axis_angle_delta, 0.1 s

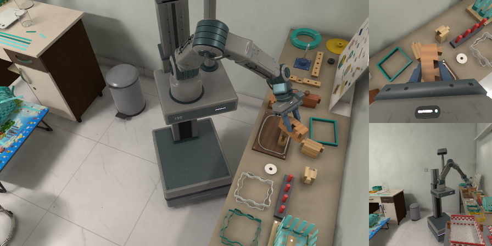R 408 360 141, 55 22 -80, 38 -93 0, 39. Base. Camera 1016 -167 1104, -61 9 -79, 22 97 -6

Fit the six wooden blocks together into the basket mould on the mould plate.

position: -3.9 0.5 0.0; rotation: 0.00 0.00 1.00 9.5; gripper: 2.9
base: 0.0 0.0 0.0
